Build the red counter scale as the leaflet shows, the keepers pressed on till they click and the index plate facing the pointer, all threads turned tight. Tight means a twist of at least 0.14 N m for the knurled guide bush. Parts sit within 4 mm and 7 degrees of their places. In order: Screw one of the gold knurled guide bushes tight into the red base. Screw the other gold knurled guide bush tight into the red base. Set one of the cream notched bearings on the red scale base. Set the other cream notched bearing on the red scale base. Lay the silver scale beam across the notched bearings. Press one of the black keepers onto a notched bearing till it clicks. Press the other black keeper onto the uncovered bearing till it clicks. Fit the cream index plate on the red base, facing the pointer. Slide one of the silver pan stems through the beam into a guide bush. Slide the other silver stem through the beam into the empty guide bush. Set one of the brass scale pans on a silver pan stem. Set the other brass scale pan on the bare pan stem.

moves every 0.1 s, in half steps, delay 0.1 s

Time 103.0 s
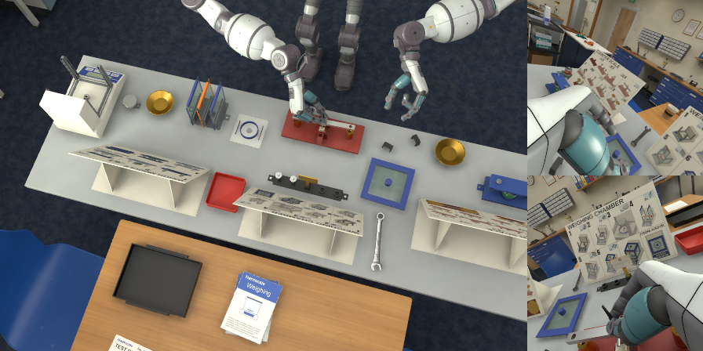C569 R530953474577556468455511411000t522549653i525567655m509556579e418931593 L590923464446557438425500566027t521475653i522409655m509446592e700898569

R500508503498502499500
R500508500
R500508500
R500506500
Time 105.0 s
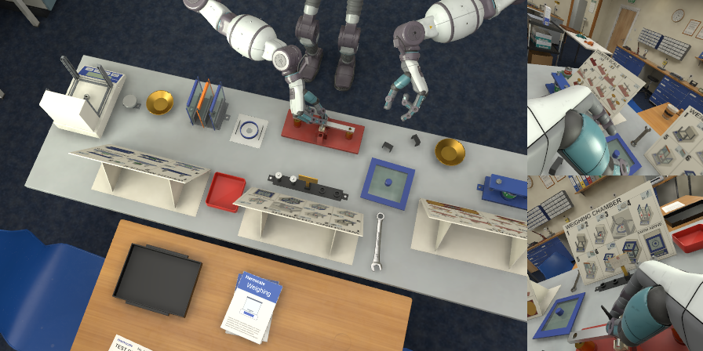C569 R530955474576556467454510412000t522549653i525567655m509556579e419934594 L590923464446557438425500566027t521475653i522409655m509446592e700898569

R500502500
R500508500
R499510502
R499506502
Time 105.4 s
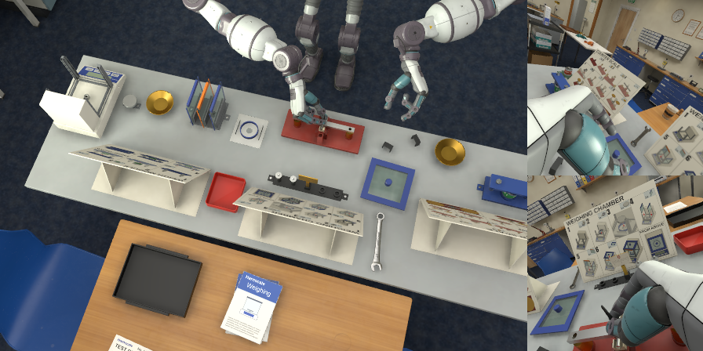C569 R531956474575559469455510411000t522549653i525567655m509556579e419932593 L590923464446557438425500566027t521475653i522409655m509446592e700898569

hold
R500500500
hold
hold
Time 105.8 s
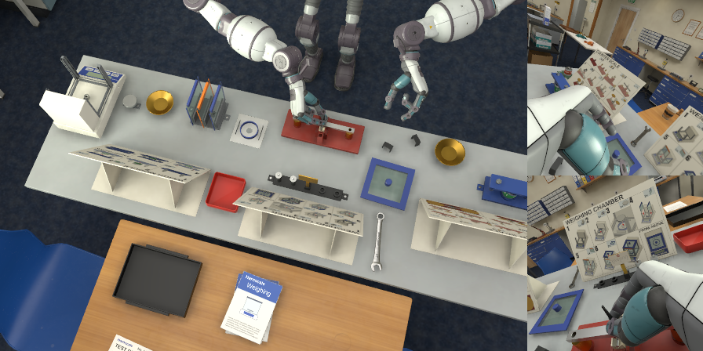C569 R530957474575559469455510411000t522549653i525567655m509556579e419933593 L590923464446557438425500566027t521475653i522409655m509446592e700898569

R500502500t503506498i501494498
Rt500501500i500499500
Rt500499500i500501500
R500500500
Rt501499500i500501500
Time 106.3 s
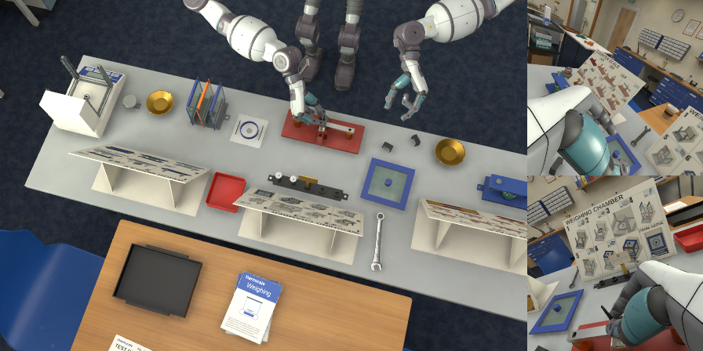C569 R530957474575559469455510411000t522547653i525568655m509556579e419933593 L590923464446557438425500566027t521475653i522409655m509446592e700898569

R500494500i500501500
R500476500t500496500i499504500e495486494
R500456500t500492500i499509500m500499506e491476489
R500450500t499491500i498509500m500497506e492474487
R502454501m500499509e494478488
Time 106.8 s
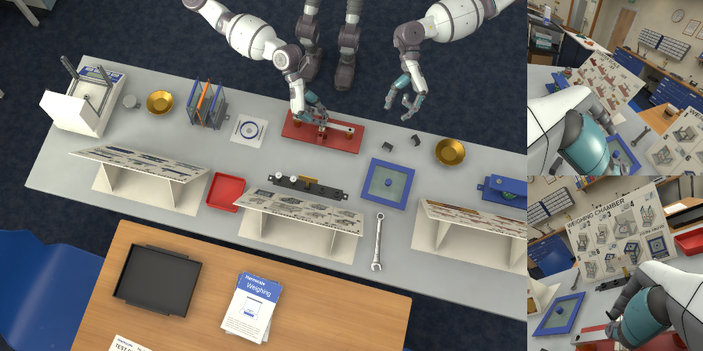C569 R530952474575559469455510411000t522544653i525572655m509555580e418930592 L590923464446557438425500566027t521475653i522409655m509446592e700898569

R500472500i499503500m500500506e496486492
Rm500501506
Rm500500503
R500498500m500500503
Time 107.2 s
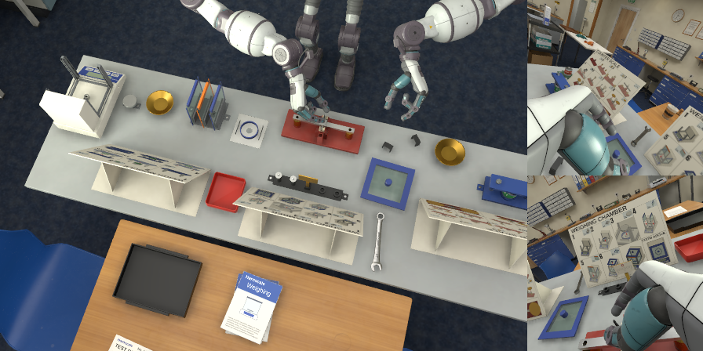C569 R531946474575559469455510411009t521537653i523579655m509554590e417927590 L590923464446557438425500566027t521475653i522409655m509446592e700898569

R500498500
hold
hold
R498498499
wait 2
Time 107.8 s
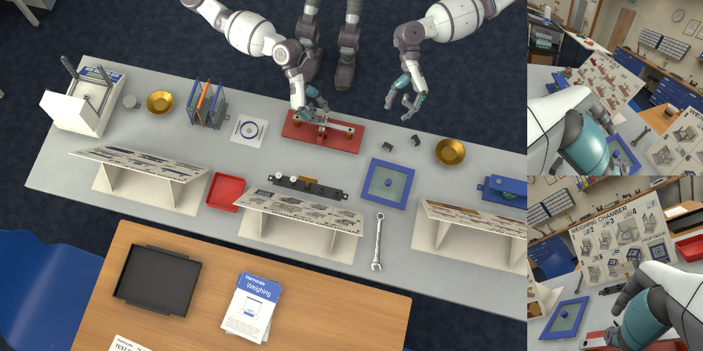C569 R530946474575559469455510411009t521537653i523579655m509554592e417927590 L590923464446557438425500566027t521475653i522409655m509446592e700898569

hold
R500484500 L508510499507504493500t500503500i500497500
R493466503 L517524497516508484500t500505500i499495500
R467454508e470468511 L527540493526512474500
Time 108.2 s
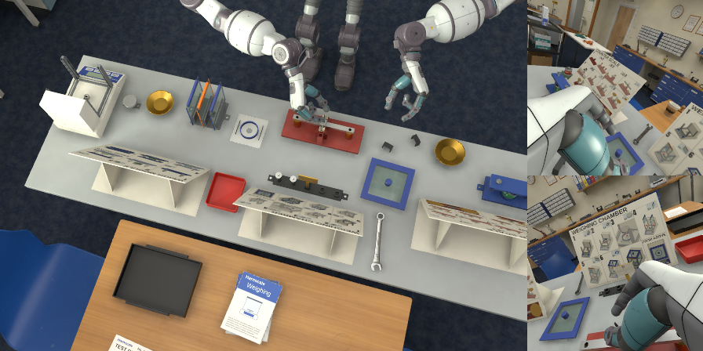C569 R530943474575559469455510411009t521537653i523579655m509554592e417927590 L591925464447561442426500567029t521476653i522408655m509446592e700897569

R438454517e451458531 L534556490532518466500
R417452524e437452546 L539562491536520460500
R407450527e433448556 L540568492538522453500
R403448529e436446562 L540572489538522451500
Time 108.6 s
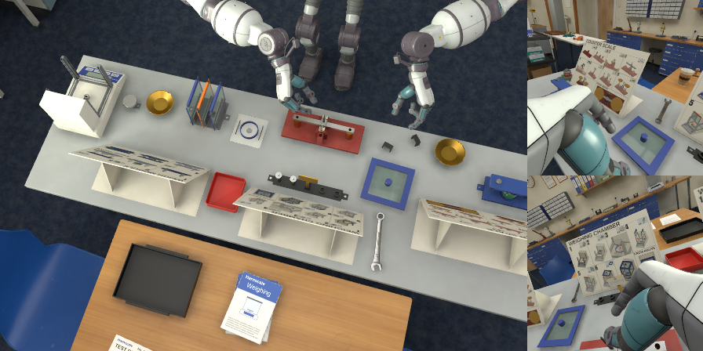C569 R516933478574559468455510411009t521537653i523579655m509554592e408919596 L600939463461585466436501577034t521480653i521404655m509446592e700895568

R404446525e440444563 L538574488534522448500
R412454523e448448559 L539576491531522446500
R424460520e458456551 L536576491528520447500
R444468517e471466541 L533572492526520450500
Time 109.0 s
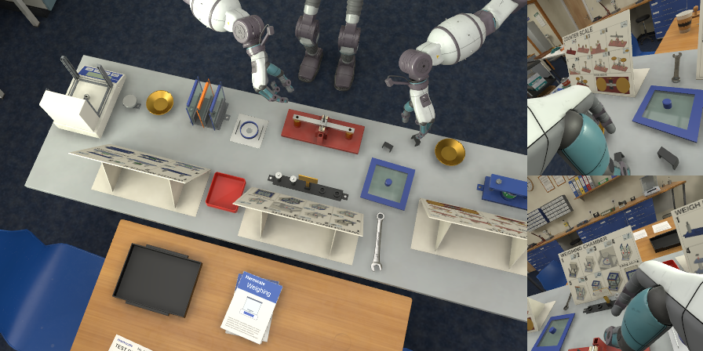C569 R496922484574559468455510411009t521537653i523579655m509554592e395907609 L610956462494600493451503587034t521480653i521404655m509446592e694899560

R463478510e482478529 L529568494521518453500
R482488504e491488513 L521558495513512468500
L511546498504506483500
L504526501
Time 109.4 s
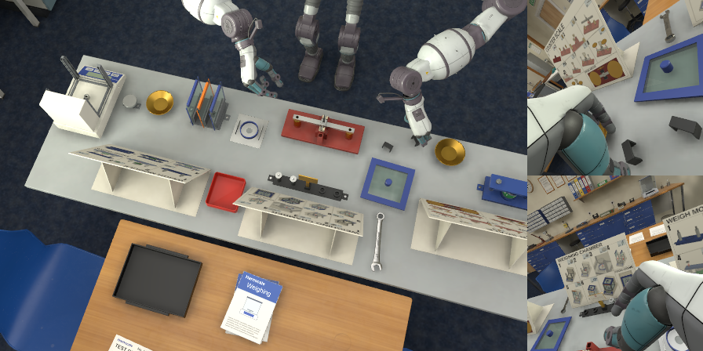C569 R489918486575559469455510411009t521537653i523579655m509554592e390902616 L616969461522597505462504592035t521480653i521404655m509446592e687905553

hold
L500498500500500500500
hold
L498500499
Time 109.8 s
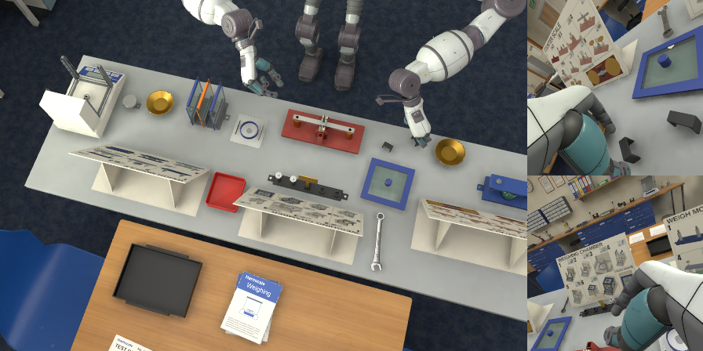C569 R490918486575559469455510411009t521537653i523579655m509554592e390902616 L617971461524597505462504593035t521480653i521404655m509446592e686906553

hold
hold
L500498500
R500502500 L501498498
L501498498
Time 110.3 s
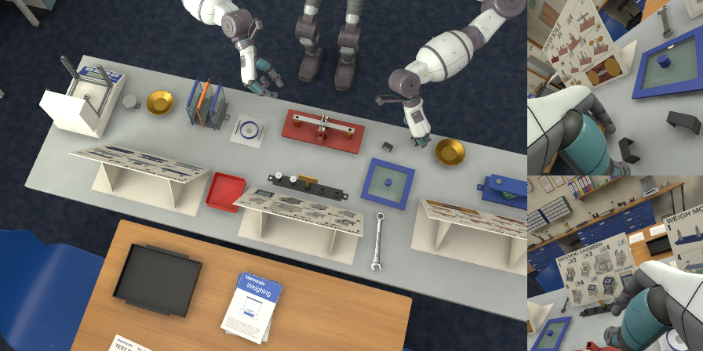C569 R490918486575559469455510411009t521537653i523579655m509554592e390902615 L616971461523597505462504593035t521480653i521404655m509446592e686907553

hold
hold
L499512502t500497500i500501500
L499526502t500493499i501505499m500500499
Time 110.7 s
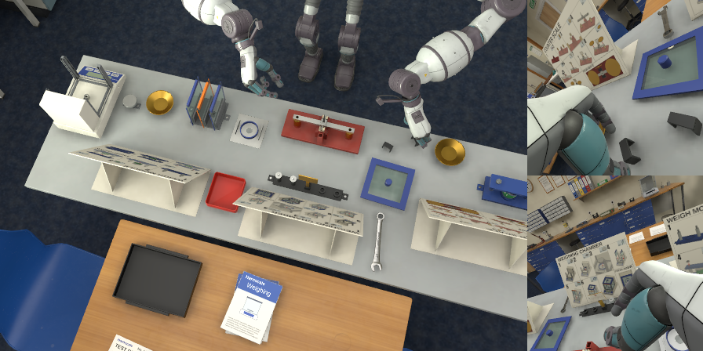C569 R490918486575559469455510411009t521537653i523579655m509554592e390902615 L617971461523597505462504593034t521480653i521404655m509446592e686906553

L499532502t500497500i500502500m499500500
R500500500 L497528500t500497500i500502500
L497518500t500502500m500500501
Lt500501500
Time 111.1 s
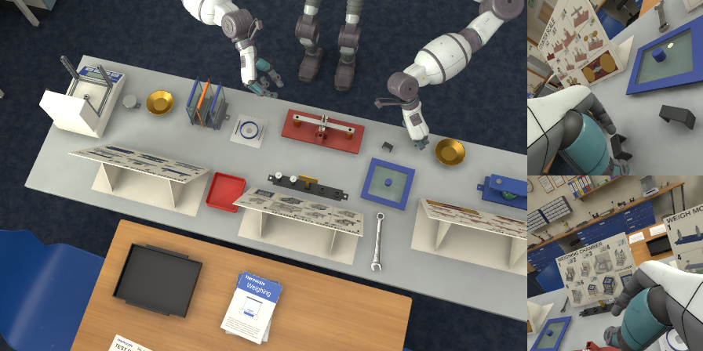C569 R490918486575559469455510411009t521537653i523579655m509554592e390902615 L616977461524597505462504593029t521475653i522407655m508446592e685909553

L500498500
hold
Lt500498500i500501500
Lt500495500i501505500
Lt500492500i501508500
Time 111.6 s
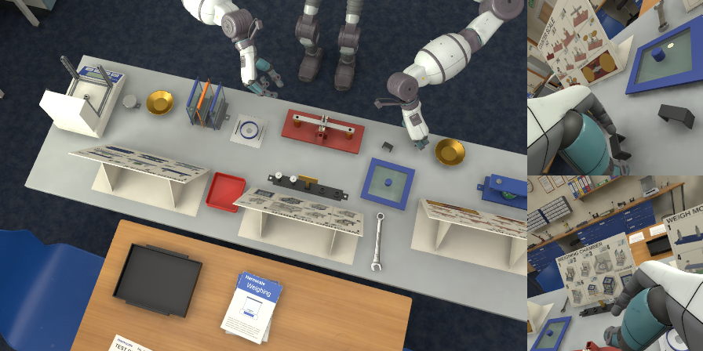C569 R490918486575559469455510411009t521537653i523579655m509554592e390902616 L616977461523597505462504593029t521476653i522408655m509446593e685909553

Lt500490500i501510500
Lt500498500i500502500
Lt501490498i501510498m500500498
Lt502480494i503520494m500501496
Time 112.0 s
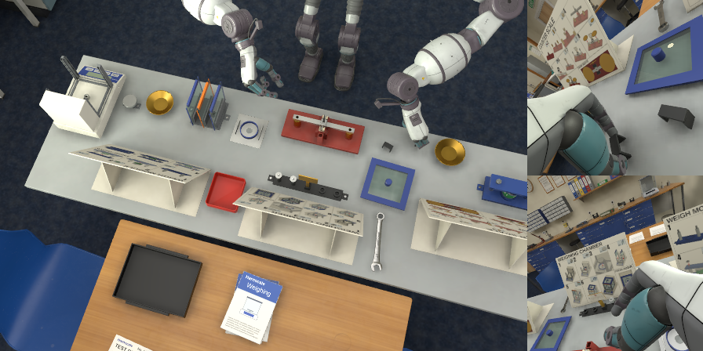C569 R490918486575559469455510411009t521537653i523579655m509554592e390902616 L616977461523597505462504593019t521469653i523415655m509446593e685909553

Lt502474492i504526492
Lm500500496
Lt502474492i504527491m500500496
Lm500500496
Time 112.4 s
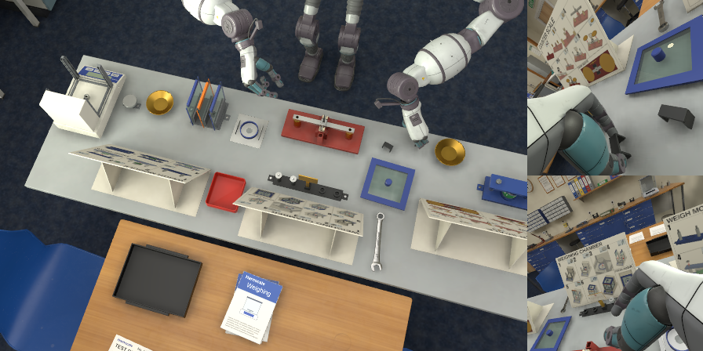C569 R490918486575559469455510411009t521537653i523579655m509554592e390902616 L616977461523597505462504593015t521466653i523416654m509446588e685909553

Lm500500496
hold
L500498500m500500496
L500482500
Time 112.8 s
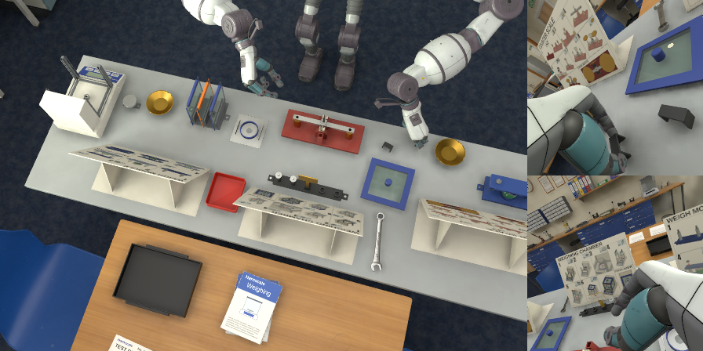C569 R490918486575559469455510411009t521537653i523579655m509554592e390902616 L616977461523597505462504593015t521466653i523416654m509446583e685909553

L494466501500504500500m500499497e505482496
L474462506500520500500e508478499
L450468511500538500500e509484504
L432472516500550500500m500499498e509484504
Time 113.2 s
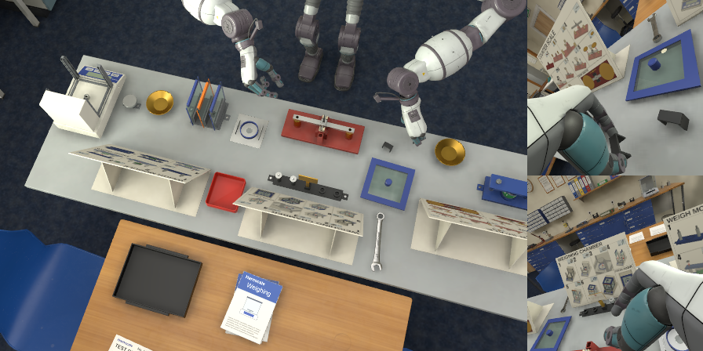C569 R490918486575559469455510411009t521537653i523579655m509554592e390902615 L612971462524597502472504596015t521466653i523416654m509445580e686906553

L426478518500556500500
L423480519502560501500
L421480518500560503500
L421478518500560503500
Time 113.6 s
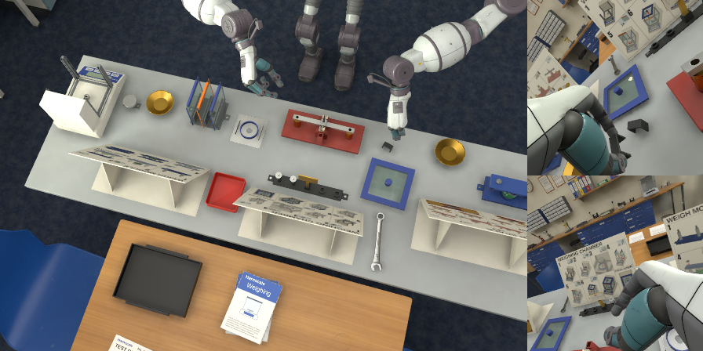C569 R490918486575559469455510411009t521537653i523579655m509554592e390902616 L596966465524597492514504599016t521466653i523416654m509444578e688904554

L421478518500560503500
L422478516500560503500e499484492
L422480516500560503500
L422478516502562501500
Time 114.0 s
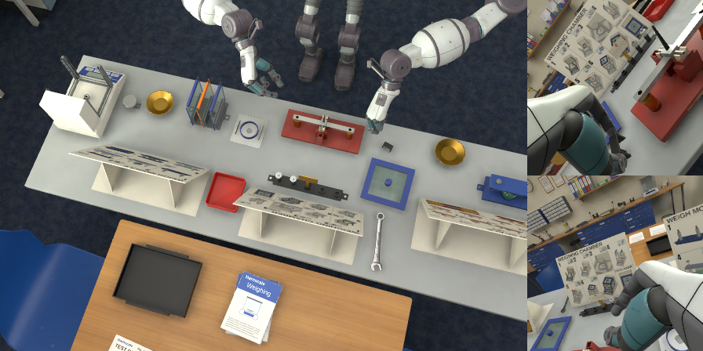C569 R490918486575559469455510411009t521537653i523579655m509554592e390902616 L579961469518597482556505583016t521466653i523416654m509444578e687902553

L422478516502562501500
L422478516502560504500
L422480516502560504500
L422480516502560501500e467492464
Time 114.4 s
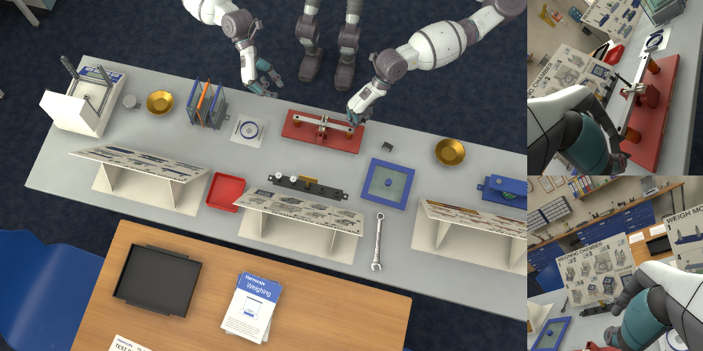C569 R490918486575559469455510411009t521537653i523579655m509554592e390902616 L562956472508597477587505550016t521466653i523416654m509444578e684900548

L421478515502560501500e459492458
L422478513502560501500
L424480514502560501500
L429480513502556501500
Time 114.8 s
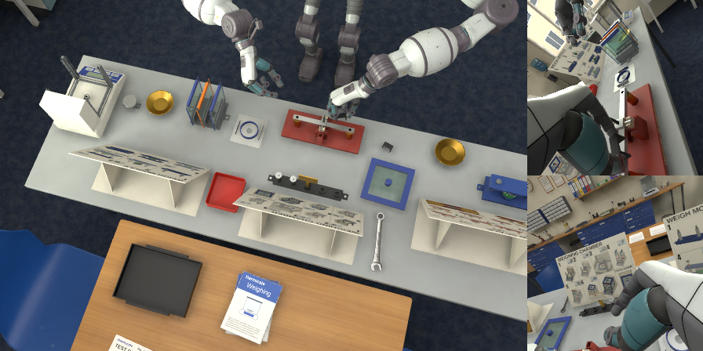C569 R490918486574559469455510411009t521537653i523579655m509554592e391902616 L544951476498597475600504507016t521466653i523416654m509444578e675899539

L439484510502548501500
L458502507502532501500
L478520504502516501500
L493518503502506501500
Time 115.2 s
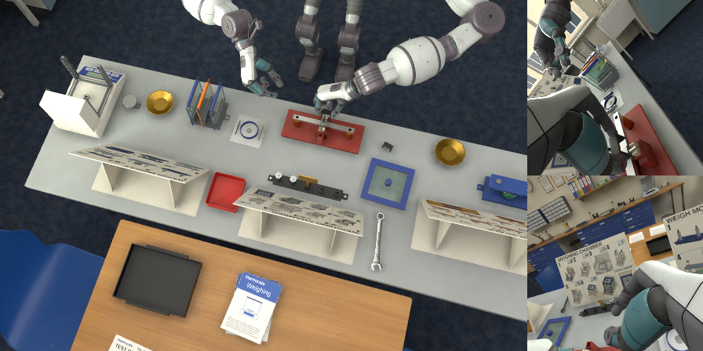C569 R489918486575559469455510411009t521537653i523579655m509554592e391902616 L533950478490597477597505476016t521466653i523416654m509444578e664902532

hold
hold
hold
L500508503497498500500
L502516504
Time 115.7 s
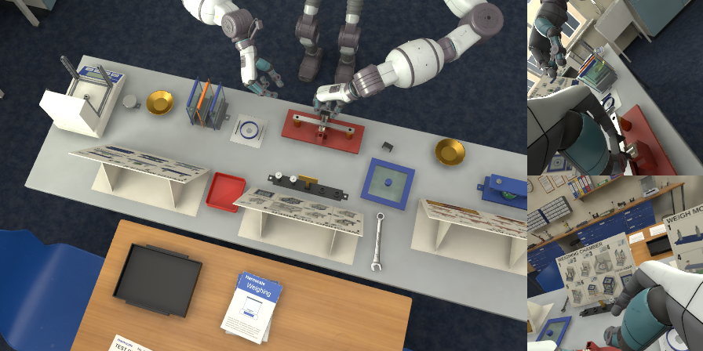C569 R490918486575559469455510411009t521537653i523579655m509554592e391902616 L532952478489597478597505475016t521466653i523416654m509444578e663903532

L504518505497498500500e509500504
L502516504
L500518503
L499520502
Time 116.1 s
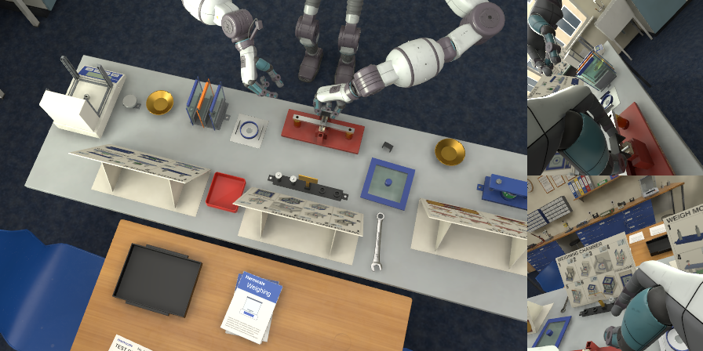C569 R490918486575559469455510411009t521537653i523579655m509554592e390902615 L533955479489596476597505476016t521466653i523416654m509444578e664904532

L500520500
L500518500
L500518500
L500520500
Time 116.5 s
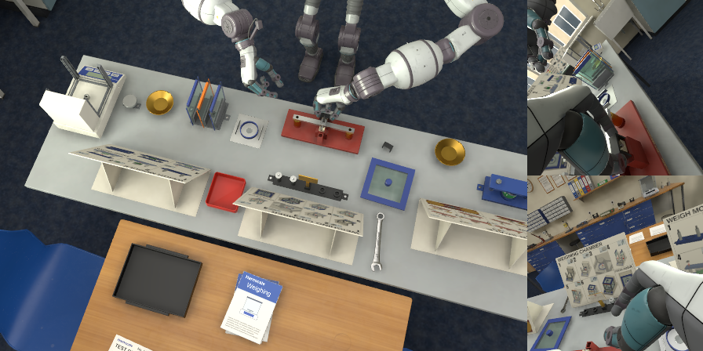C569 R490918486575559469455510411009t521537653i523579655m509554592e390902616 L533959479489596476597505476016t521466653i523416654m509444578e664906533

L500522500
L501528498
hold
hold
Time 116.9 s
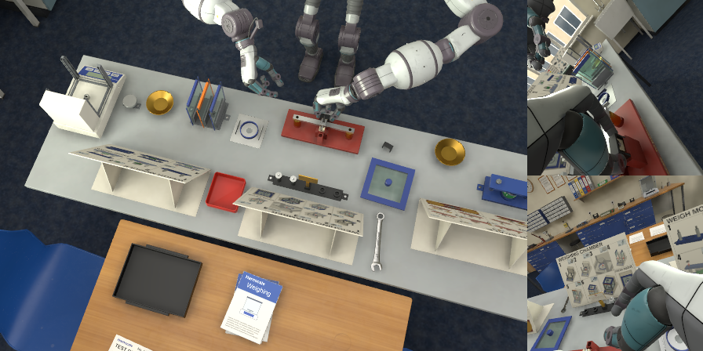C569 R490918486574559469455509411009t521537653i523579655m509554592e390902616 L533961479488596475597506476015t520466652i523417654m509444578e664906533

L500526500
hold
L501522498
L501510498
L500496500
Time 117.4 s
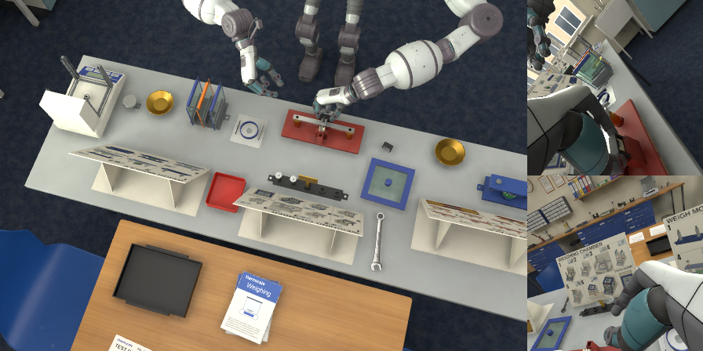C569 R490918486575559469455510411009t521537653i523579655m509554592e390902616 L533961479489596475597506477015t520466652i523417654m509444578e664907533

L500494500
hold
hold
hold
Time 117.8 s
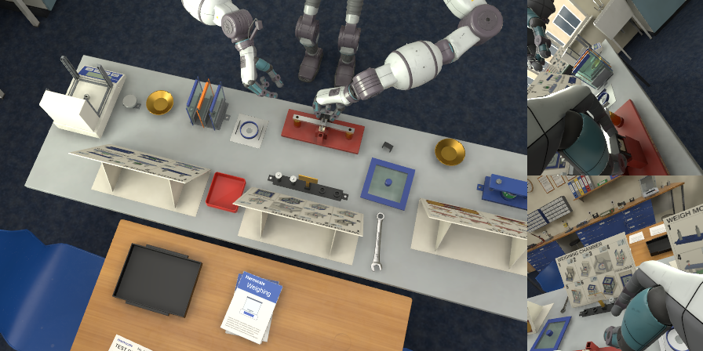C569 R490918485575559469455510411009t521537653i523579655m509554592e390902615 L532960479489596476597505476016t521467653i523417654m509444578e664906533

L500498500t502480495i503520495
Lt501493499i501507499
Lt500501500i500499500
L500494500
L500482500
L502468501t500500499i500500499e505478496
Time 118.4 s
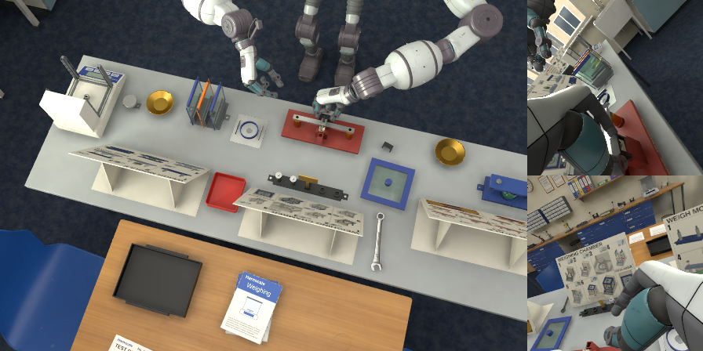C569 R490918486575559469455510411009t521537653i523579655m509554592e390902616 L532959479489596476597505476019t521469653i523415654m509444578e664906533

L502464501t500502500i500498500e505478496
L500466500t500508500i499493500m500501504
L499482502t500511501i499489501m500502508
Li499492500m500502509
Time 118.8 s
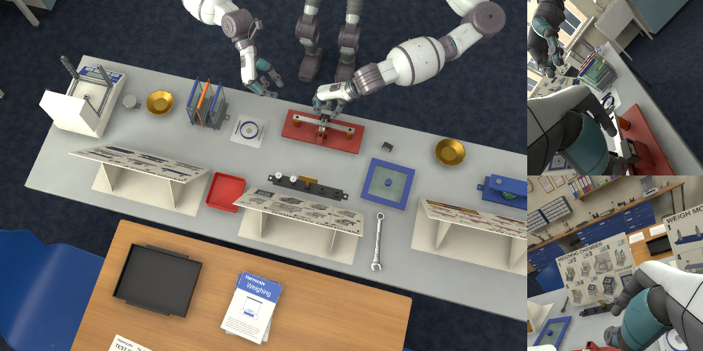C569 R490918486575559469455510411009t521537653i523579655m509554592e390902616 L533952479489596476597505476025t521473653i522411654m509445580e664903532

Lm500501509
Lm500499507
L503500500
L517496493502504501500
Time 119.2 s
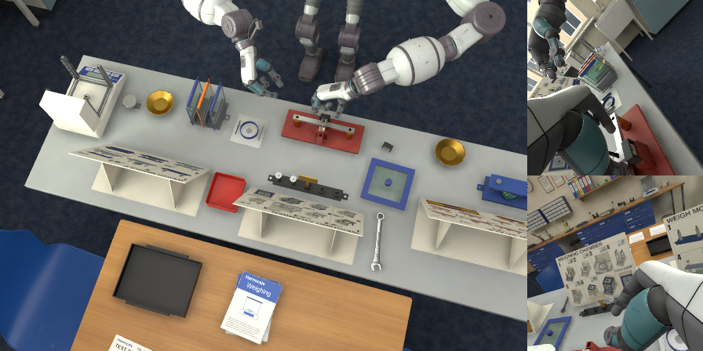C569 R490918486575559469455510411009t521537653i523579655m509554592e390902616 L533952479489596476597505476034t521480653i522405654m509446591e664902532

L536494484503506500500
L561492473507508497500
L584494464511512495500
L599504458513516495500e519488511
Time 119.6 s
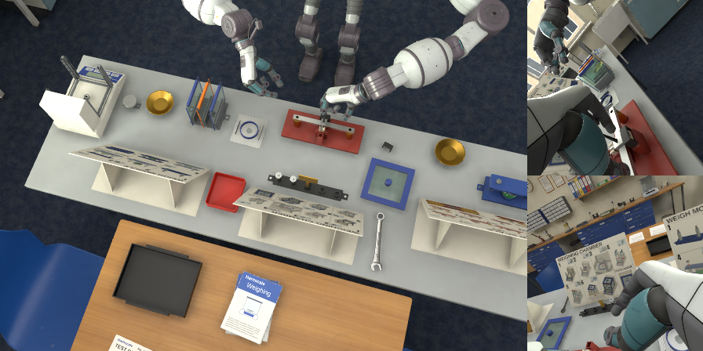C569 R490918486575559469455510411009t521537653i523579655m509554592e390902616 L543950475489597480596505471035t521480653i522404654m509445592e667901534

L604516454513516495500e513490506
L608526452515516493500e504494501
L607532453515516493500
L604538454513516492500
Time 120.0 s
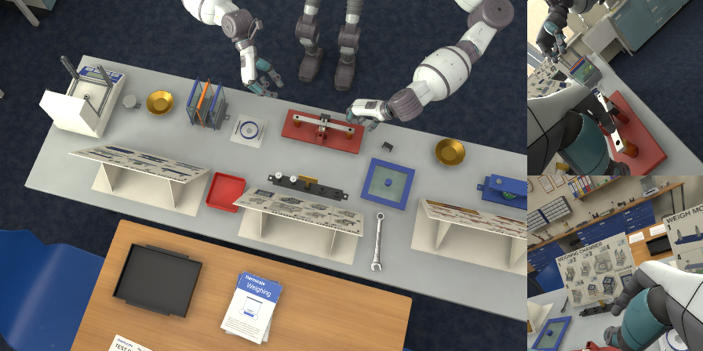C569 R490918486574559469455510411009t521537653i523579655m509554592e390902616 L565954465490599491592505460035t521480653i522404654m509445592e671900536

L599546458511516491500
L588550462511514491500e477502484
L575552467509512491500
L545548478505508493500
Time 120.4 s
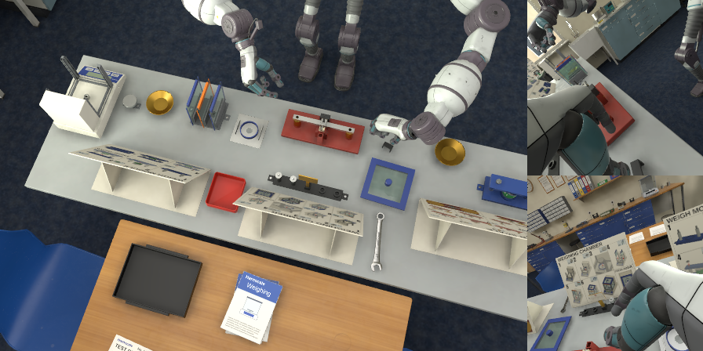C569 R490918486574559469455510411009t521537653i523579655m509554592e390902616 L586964457494600500587505451035t521480653i522404654m509445592e668901534

L519542491
L506522499
L502506501
hold
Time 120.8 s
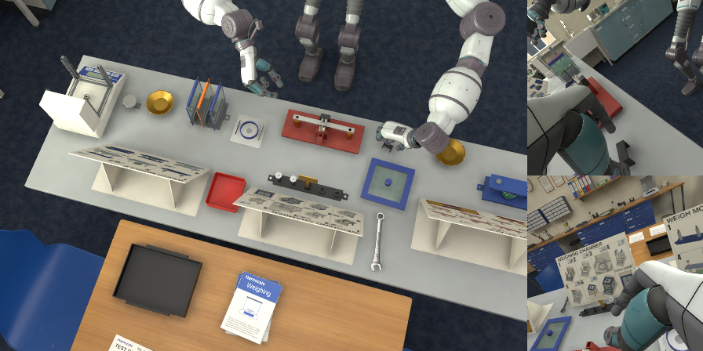C569 R490918486575559469455510411009t521537653i523579655m509554592e390902616 L590971455496600502586504449035t521480653i522404654m509445592e665904533

hold
L498516499t501497500i500501501
L500530497i500501500
L498534499500502500500t501491499i501508499m500500499
